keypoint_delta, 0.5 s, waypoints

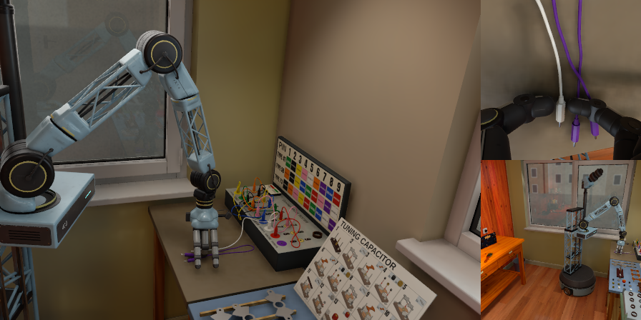R -70 866 1325, 2 99 -11, 19 -11 -98, 16, tips 0 -20 157, 30 124 157, 0 19 160, -30 124 157. Base. Camera 1631, 3 35 94, 100 -8 0

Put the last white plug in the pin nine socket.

R500502499501499489497501510t500504501i500501499m500493500r500500500 B500500500
